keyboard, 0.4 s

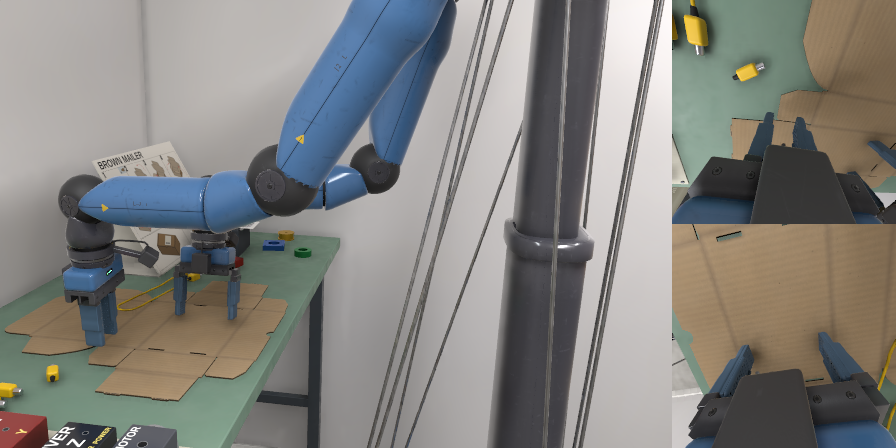R -238 456 1108, -2 98 -17, -99 0 15, 94. L -367 420 917, 1 100 8, 15 -8 99, 30. Base. Camera 478, 1 24 97, 100 -3 0

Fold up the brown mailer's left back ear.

R> a1 f16 L> f5 w1
